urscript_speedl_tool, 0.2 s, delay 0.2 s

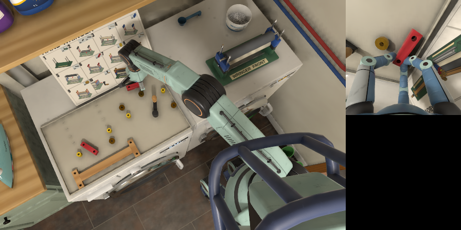R -153 1098 492, 0 100 0, -35 0 94, 10, tips 0 -25 146, 5 5 145, -6 5 144. Base. Camera 1125, 0 96 29, 100 0 0

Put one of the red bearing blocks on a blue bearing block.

speedl(in_tool([-0.172, -0.016, -0.141, -0.01, 0.00, 0.41]), a=5)
rq_move(223)
set_thumb([0.000, 0.000, 0.000])
set_index([0.000, 0.000, 0.000])
set_middle([0.000, 0.000, 0.000])
set_base([0.000, 0.000, 0.00])
